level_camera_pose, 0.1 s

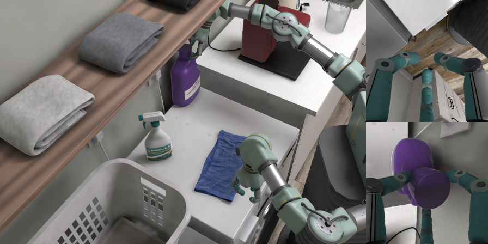R -34 1209 1411, -48 87 -5, -52 -24 82, 54, tips 0 -34 146, 32 20 146, -29 16 146. L 168 1235 738, 0 100 0, 63 0 78, 26, tips 0 21 146, 18 -11 146, -18 -11 147. Camera 2325, -3 76 65, 100 4 0
R491802603452587495448476582054t500500500i500500500m500500500 L542809435500600500563500578026t500500500i500500500m500500500

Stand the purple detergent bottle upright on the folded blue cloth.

R491797603450586494448475582039t500537482i461476475m542476472 L542809434500600500563500578027t500501500i501499501
